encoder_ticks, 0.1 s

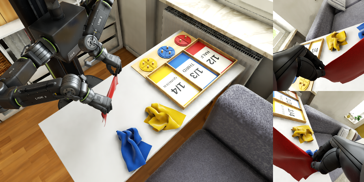R joints 126 71 -114 109 93 -59 19, 518 -294 199, 3 1 -100, 93 36 3, 0, tips 13 24 104, 20 36 103, 5 36 104, -8 36 47, -18 35 42. L joints 133 -7 -111 94 97 -80 115, 448 -105 201, 3 1 -100, -93 -35 -3, 0, tips 12 -28 105, 20 -38 104, 4 -39 105, -8 -36 47, -18 -35 43. Torso joints 510. Base. Camera 864 -591 926, -31 49 -81, 88 47 -5
3484,2850,750,3292,3102,1376,2262,0,13,24,104,20,36,103,5,36,104,-8,36,47,-18,35,42,3566,1969,787,3123,3157,1132,3359,0,12,-28,105,20,-38,104,4,-39,105,-8,-36,47,-18,-35,43,510,0,0,2048

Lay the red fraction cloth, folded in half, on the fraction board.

3484,2849,750,3290,3103,1376,2259,0,14,42,98,16,29,100,3,29,100,-9,35,48,-18,35,42,3566,1969,787,3122,3157,1132,3358,0,15,-50,96,16,-29,100,4,-30,100,-8,-36,47,-18,-35,43,510,38,10,2105
